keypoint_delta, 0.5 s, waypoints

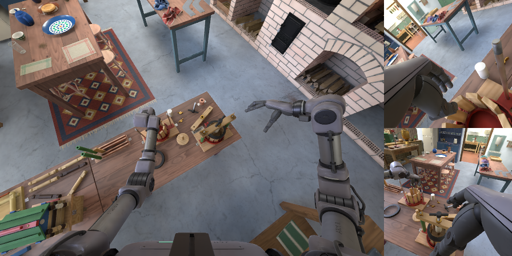R 292 523 245, -42 87 -25, -51 0 86, 96, tips 15 -12 123, 26 105 124, 5 106 125, -16 106 122, -40 102 103. L -269 807 392, 1 100 2, 17 2 -98, 29, tips 14 -24 124, 22 -69 125, 5 -69 125, -11 -40 64, -27 -38 58. Base. Head 0 69. Camera 981, 0 93 36, 100 0 0

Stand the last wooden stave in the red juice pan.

R500500500t500500500 L500500500t500500500i500500500m500500500r500500502l500500501 B505519487
